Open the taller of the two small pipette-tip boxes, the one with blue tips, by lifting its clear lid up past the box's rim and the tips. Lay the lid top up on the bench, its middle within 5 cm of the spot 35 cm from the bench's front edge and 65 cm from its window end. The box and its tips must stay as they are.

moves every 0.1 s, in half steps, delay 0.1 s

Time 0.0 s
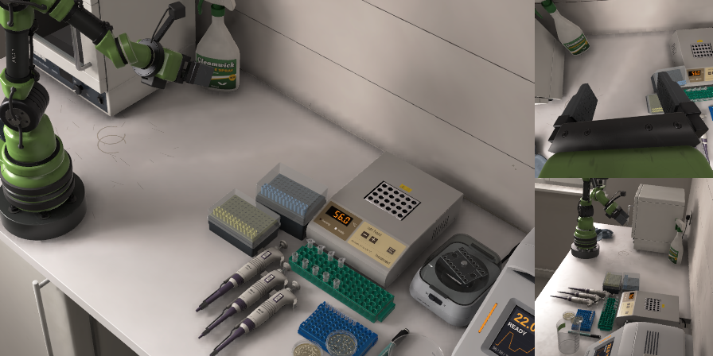C543 R474754604559559555575485436094

hold
R508506498494494500500
R520514496483486499500
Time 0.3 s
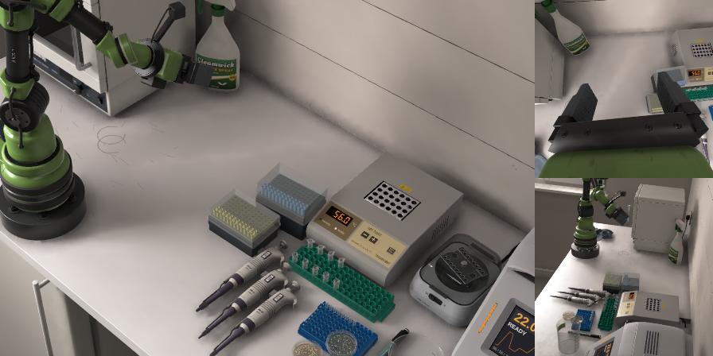C543 R474754604558560555576484437094

R537528491468474499500
R553540488456464499500
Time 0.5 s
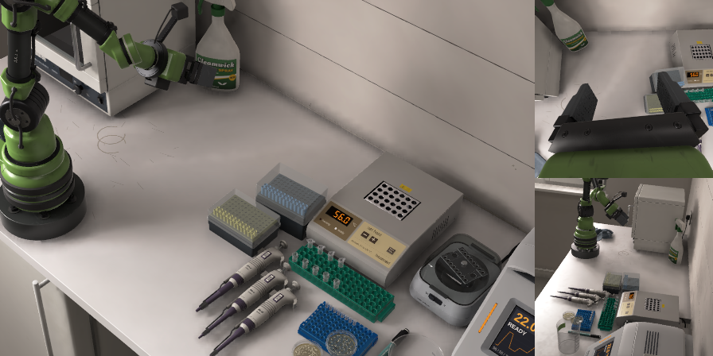C543 R477756604555564554579480443094

R564550483448456499500
R568554482443452498500
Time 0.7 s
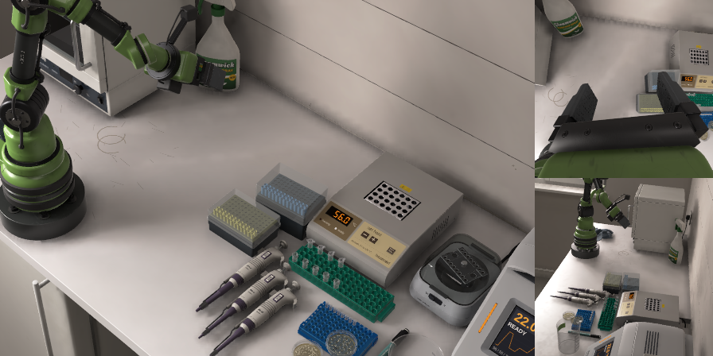C543 R482760603549571551586472456094

R567556480441450499500
R567558480439450497500
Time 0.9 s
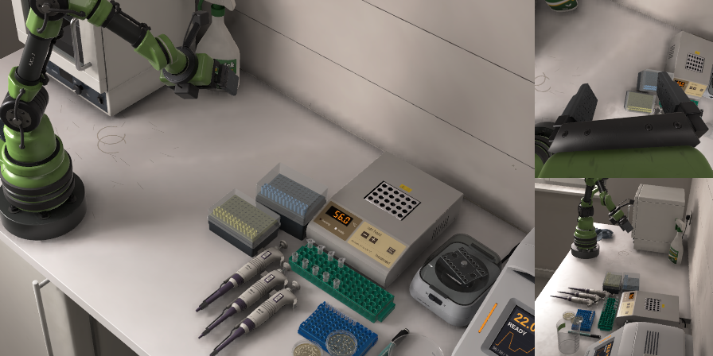C543 R488764601542579545591466474094

R565560479439452497500
R565562479439452497500
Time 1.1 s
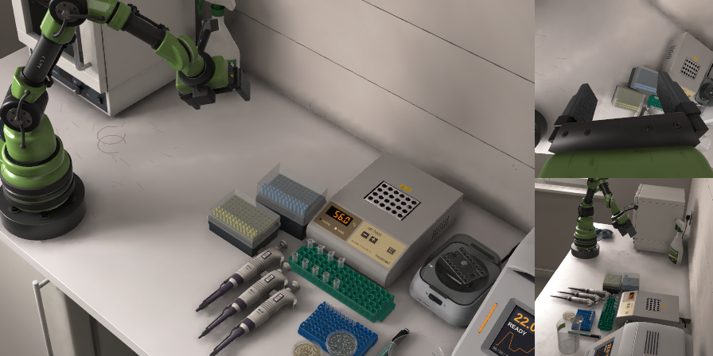C543 R493769599537586536593463494094

R564562477441452497500
R564564477441450499500
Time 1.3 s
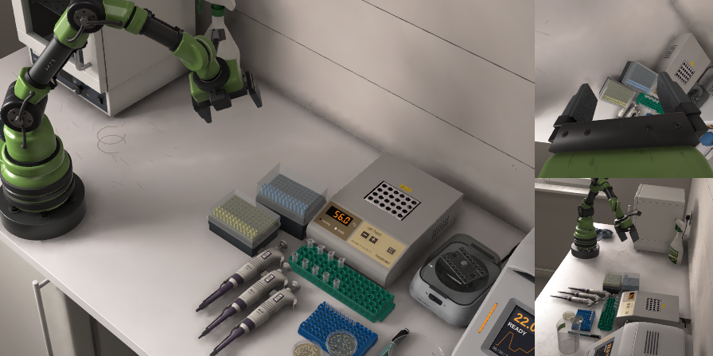C543 R498774598533591525592463513094

R562564477441450499500
R562566477439450497500
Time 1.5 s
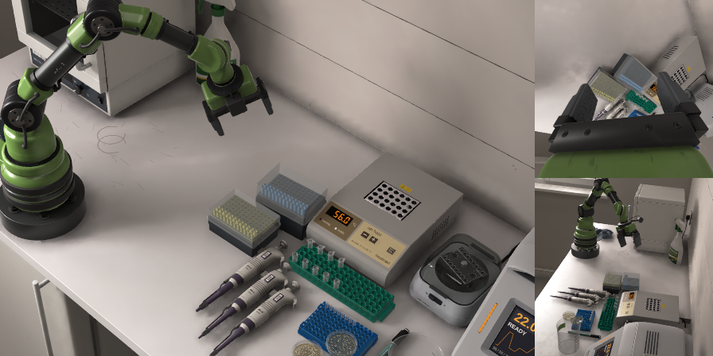C543 R503780596530594514589467532094

R560566476441450497500
R558566476441450497500
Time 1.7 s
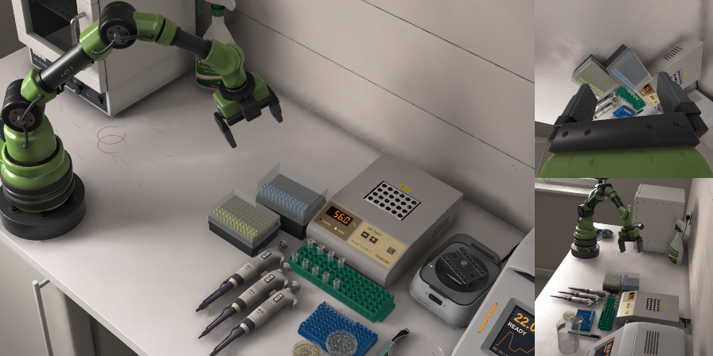C543 R509785594529596502583474550094

R554562478443454498500
R549556481449458498500
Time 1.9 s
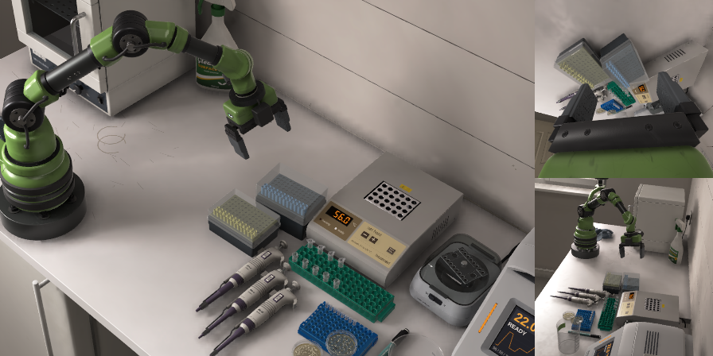C543 R513791592530595490575483564094

R539548484458466498500
R530536489468474497500
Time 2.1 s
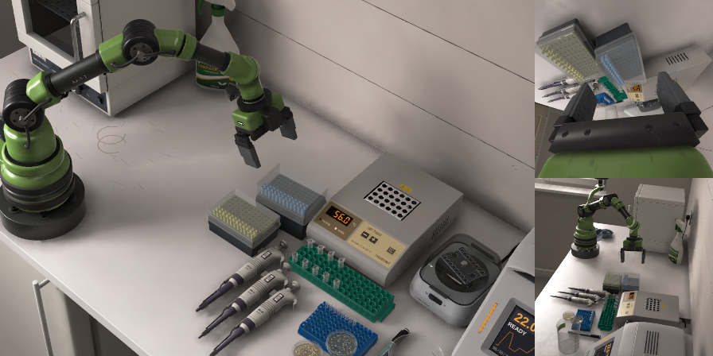C543 R517795590532593481567492574094

R521526492477482499500
R513516496487488500500
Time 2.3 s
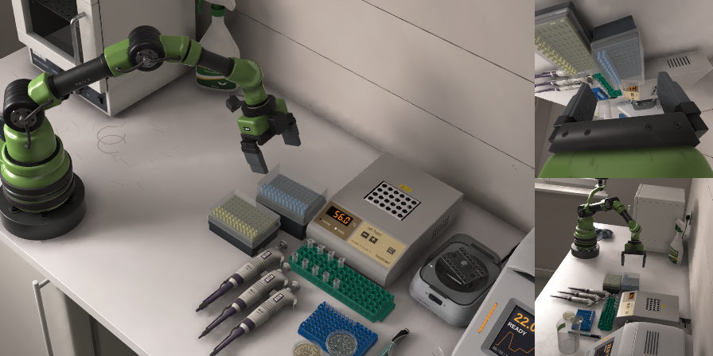C543 R519798589534591476562497578094

R508508498494494500500
hold
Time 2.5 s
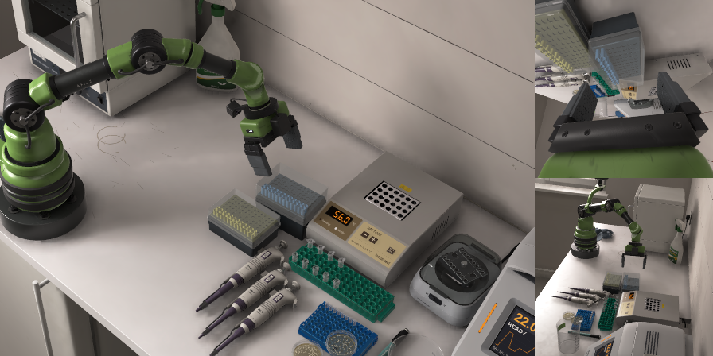C543 R520799589534591475560500580094

hold
hold
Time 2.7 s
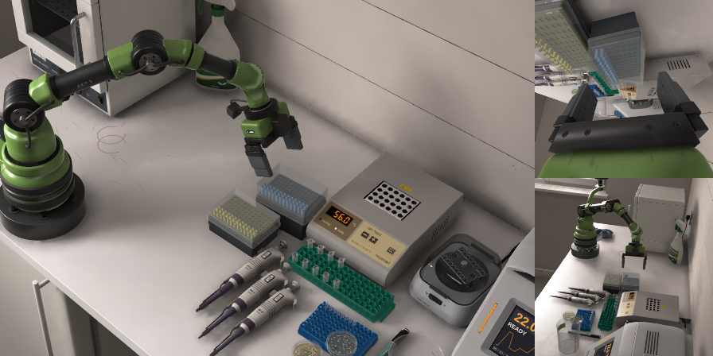C543 R520799589534590475560500580094

R504512493
R506526486500498500500
R513540480
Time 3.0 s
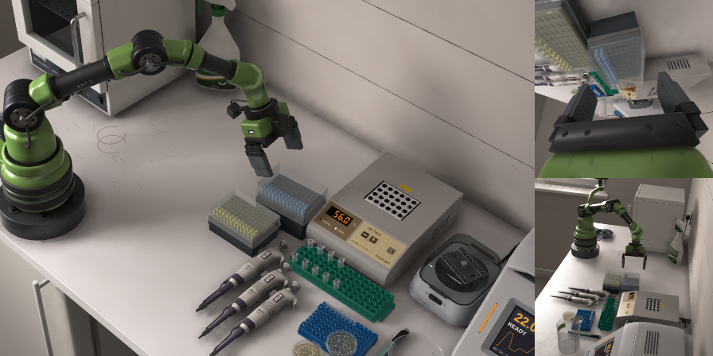C543 R520800589534590475560500580094

R516548478
R520548482
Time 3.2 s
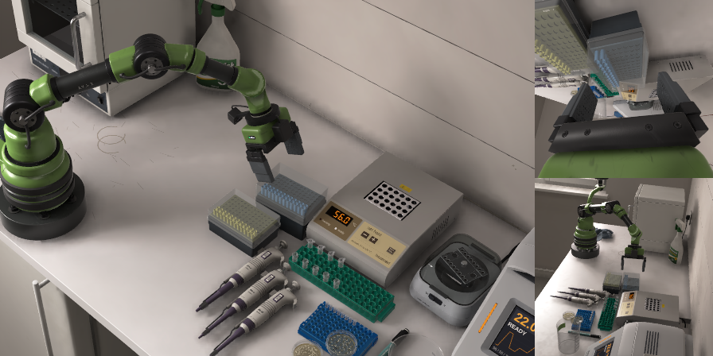C543 R521803587534590475560500580094

R520546484
R517540487
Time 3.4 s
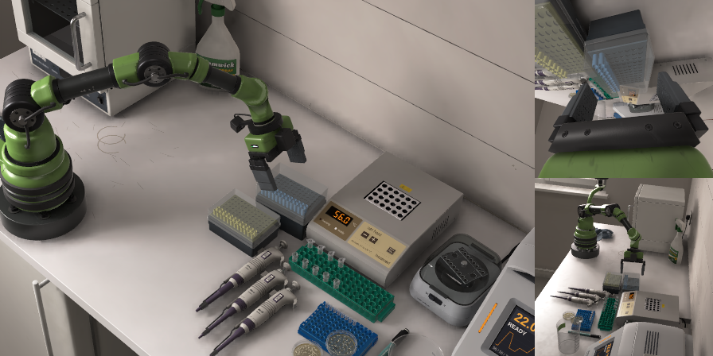C543 R523807585534590475559500580094

R514534490500500500497
R510524493
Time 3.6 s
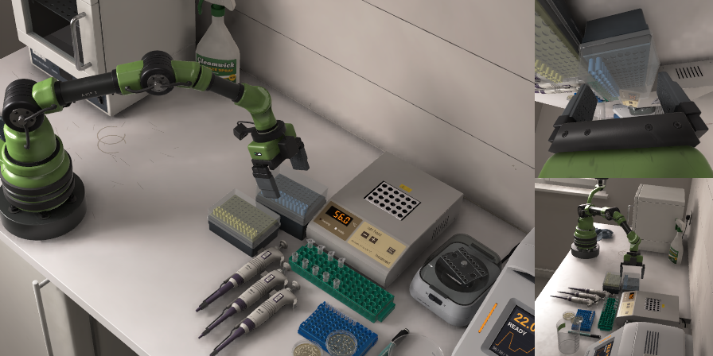C543 R524811584534590475559500580094

R507516496500500500497
R505508496
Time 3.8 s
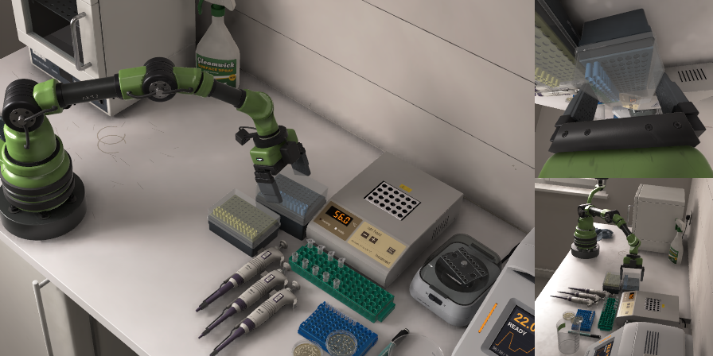C543 R525813584534590475559500580088

R501504498500500500497
hold
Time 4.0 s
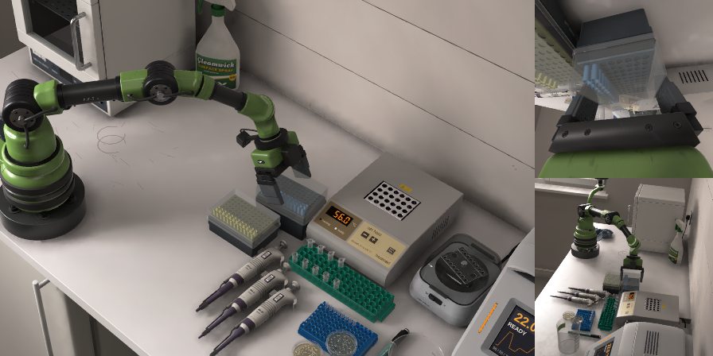C543 R525813583534590475559500580086

R500500500500500500497
hold
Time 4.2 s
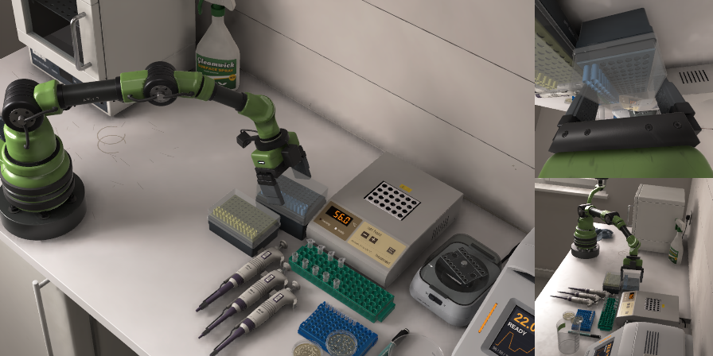C543 R525813583534590475559500580085

hold
R500500500500500500497
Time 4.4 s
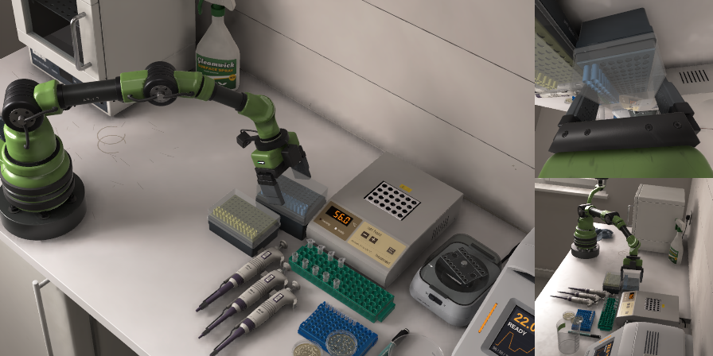C543 R525813583534590475559500580085

R500498500
R500492500
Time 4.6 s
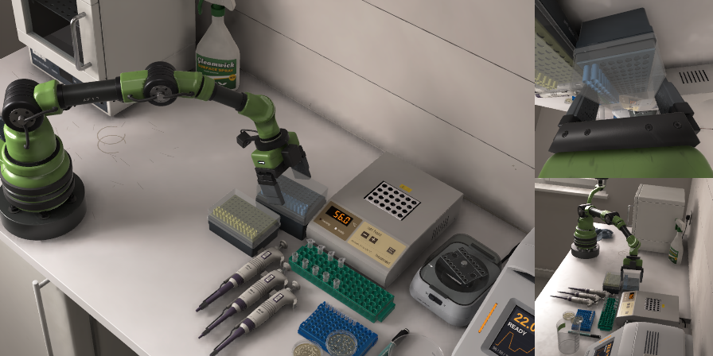C543 R525813583534590475559500580084

R500480500
R500468500
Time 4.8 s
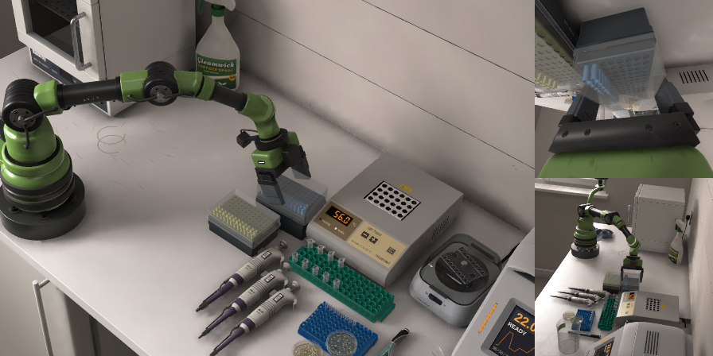C543 R525813583534590475559500580084

R500456500
R500448500
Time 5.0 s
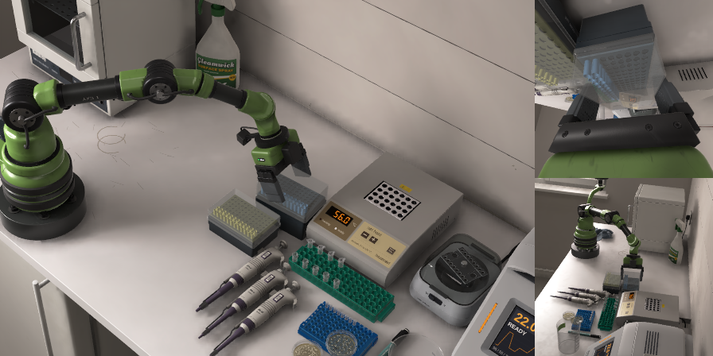C543 R525810583534591475560500580084

R500448500
R500454500
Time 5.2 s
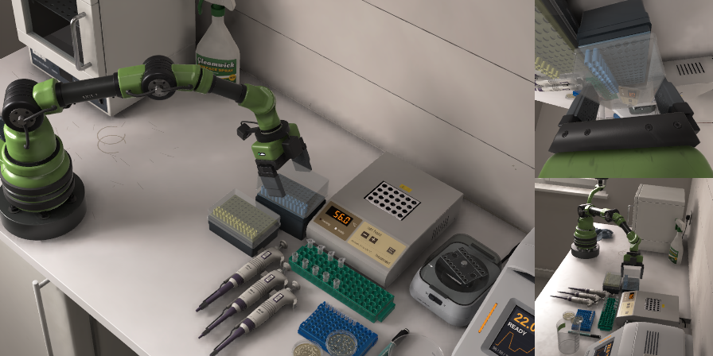C543 R525805583534590475559500580084

R500468500
R500482500
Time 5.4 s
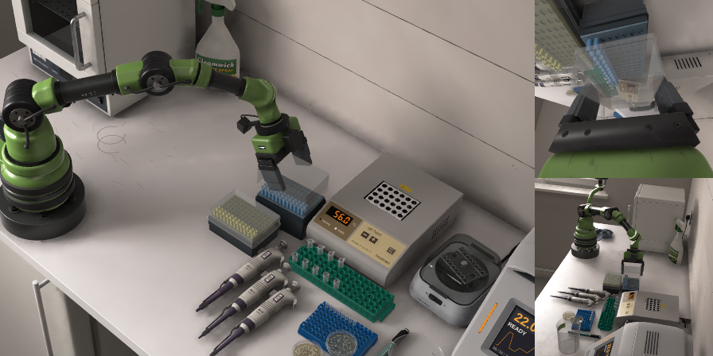C543 R525802583534590475559500580083

hold
hold
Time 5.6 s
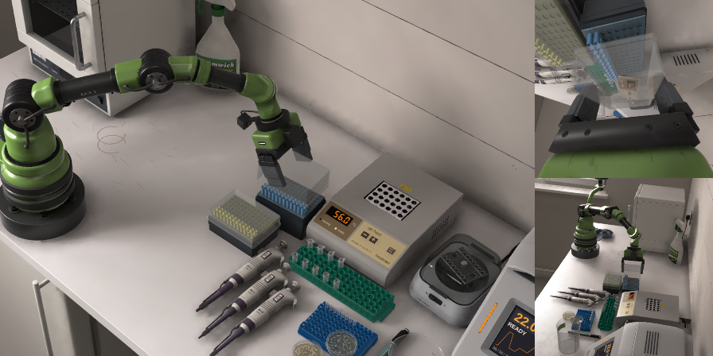C543 R525800583534590475559500580083

hold
R479498508500502500500
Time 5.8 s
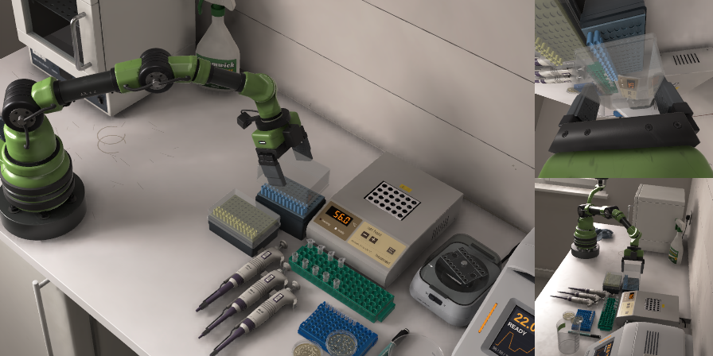C543 R525800583534590475559500580083

R456498519
R426498531500504500500
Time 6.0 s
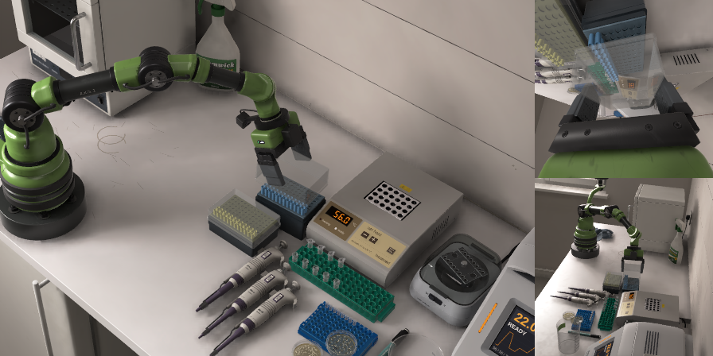C543 R523800584534590474560500580083

R404500541500506500500
R388502546500508500500
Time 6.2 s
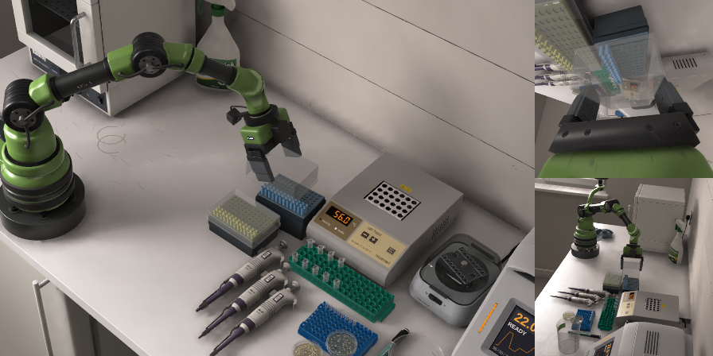C543 R516800587534590474561500579083

R381506548500508500500
R379512549500508500500
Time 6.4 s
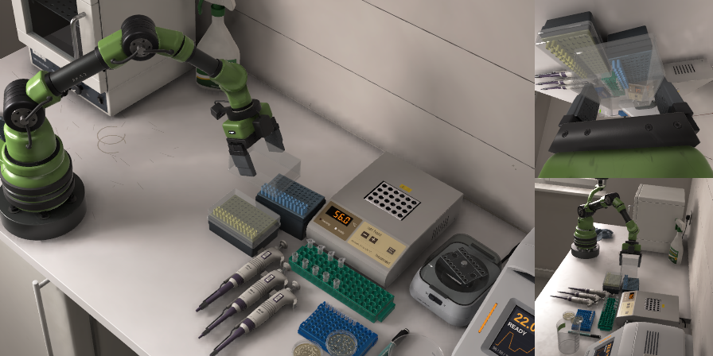C543 R506800591534590473563500578083

R379518549501506502500
R381526550501506502500
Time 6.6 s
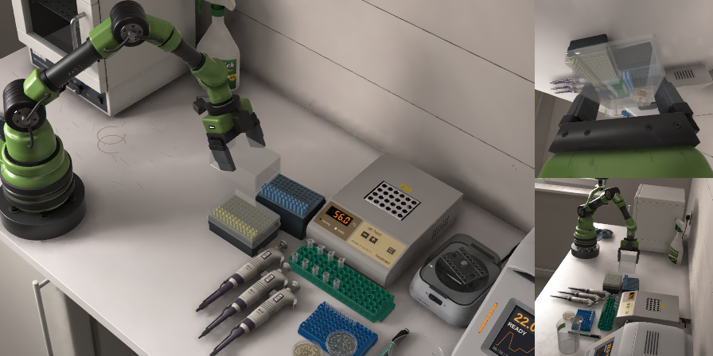C543 R496801596534590472564500577083

R383534548501508502500
R387548546501508502500
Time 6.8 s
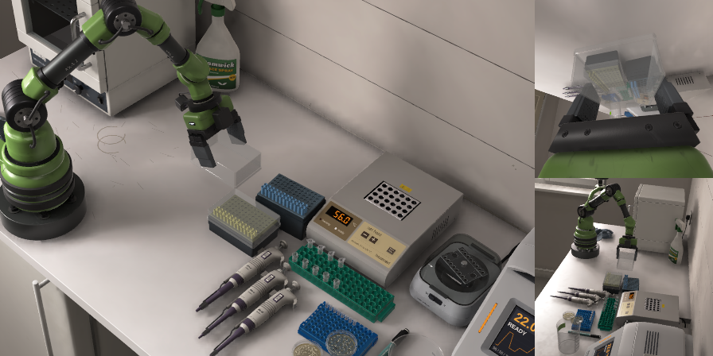C543 R487804600533590472566500575083

R394560542501508502500
R412572535501506502500
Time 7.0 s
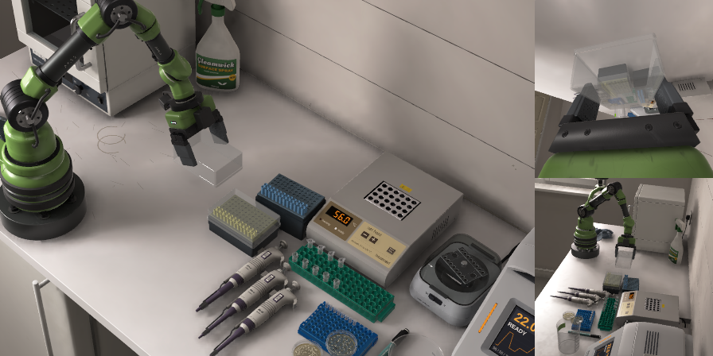C543 R478808603532590471567500574083

R433580526500506500500
R457576517500506500500
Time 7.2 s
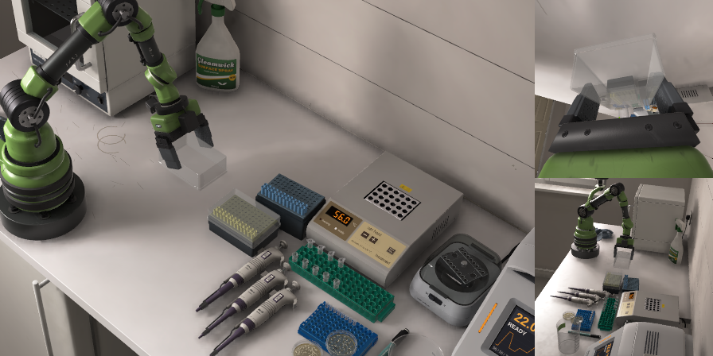C543 R471814606532590470568500573083

R476568509
R489552503
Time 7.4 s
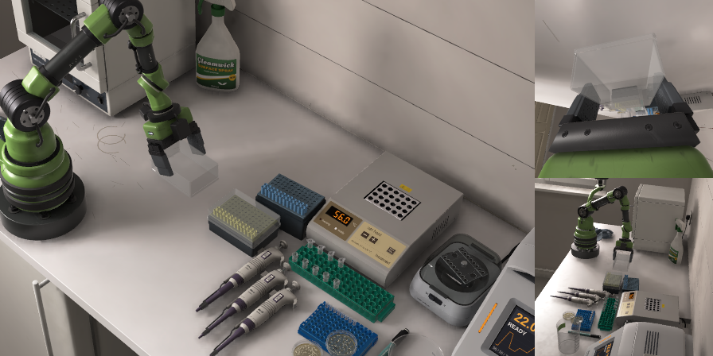C543 R469820607531590470570500572083

R494538502
R498524501
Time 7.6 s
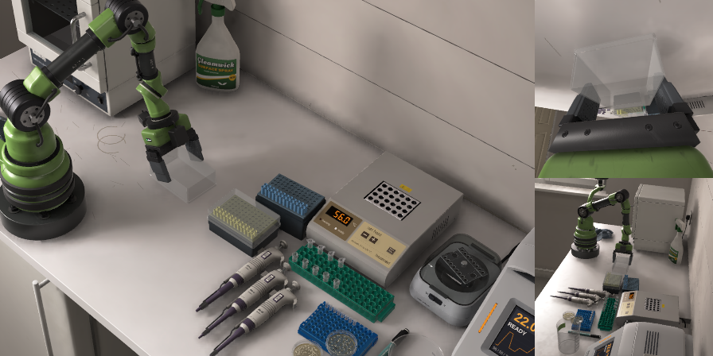C543 R468824607531590470570500571083

R501514502
hold
